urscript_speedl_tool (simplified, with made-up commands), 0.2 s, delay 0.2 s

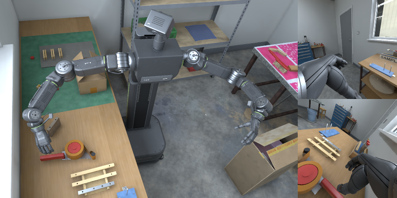R -381 1168 607, 16 98 7, 39 0 -92, 48, tips 13 9 105, 17 69 105, 4 70 105, -11 71 102, -23 72 92. L 598 979 636, -65 74 -18, -5 19 98, 81, tips 12 11 103, 18 -89 104, 3 -90 106, -11 -90 102, -23 -88 86. Base. Camera 1336, 9 76 64, 99 -12 0

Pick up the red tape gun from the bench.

right: speedl(in_tool([-0.016, -0.001, 0.088, 0.00, 0.00, 0.00]), a=5)
right: rq_move(103)
right: set_thumb([0.000, 0.000, 0.000])
right: set_index([0.000, 0.000, 0.000])
right: set_middle([0.000, 0.000, 0.000])
right: set_ring([0.000, 0.000, 0.000])
right: set_little([0.000, 0.000, 0.000])
left: speedl(in_tool([-0.060, 0.020, 0.067, 0.00, 0.00, 0.00]), a=5)
left: rq_move(0)
left: set_thumb([0.000, 0.000, 0.000])
left: set_index([0.000, 0.000, 0.000])
left: set_middle([0.000, 0.000, 0.000])
left: set_ring([0.000, 0.000, 0.000])
left: set_little([0.000, 0.000, 0.000])
set_base([0.000, 0.000, 0.00])
